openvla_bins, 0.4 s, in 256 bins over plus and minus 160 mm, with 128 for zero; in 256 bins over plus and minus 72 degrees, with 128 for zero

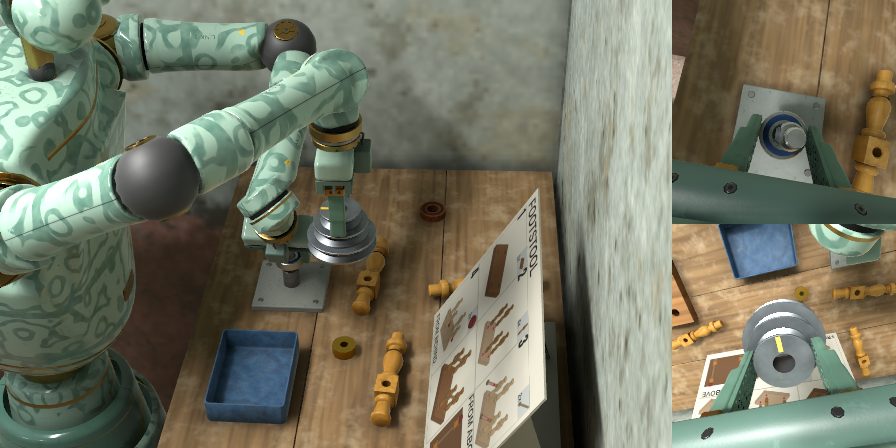R 6 -15 1528, 5 79 61, 8 -61 78, 56. L -77 50 1844, 11 38 92, 99 6 -14, 46. Base. Camera 1992, -5 -79 -61

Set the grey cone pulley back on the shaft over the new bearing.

128 128 128 128 128 128 98 129 140 137 128 128 128 77 128 128 128
